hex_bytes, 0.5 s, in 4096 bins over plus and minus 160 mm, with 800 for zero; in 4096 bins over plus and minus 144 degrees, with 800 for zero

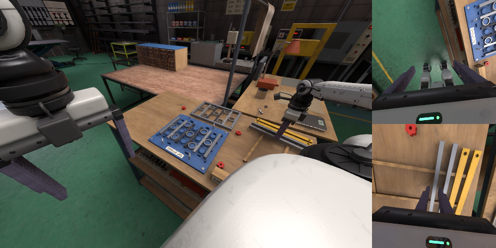R 475 449 458, 0 100 0, 70 0 71, 27. L -190 251 149, 0 100 0, 73 0 68, 128. Base. Head -43 39. Camera 1344, 0 63 78, 100 0 0

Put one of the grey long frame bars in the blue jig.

7F2801850800800807FF8800800800800800800000800800800800800
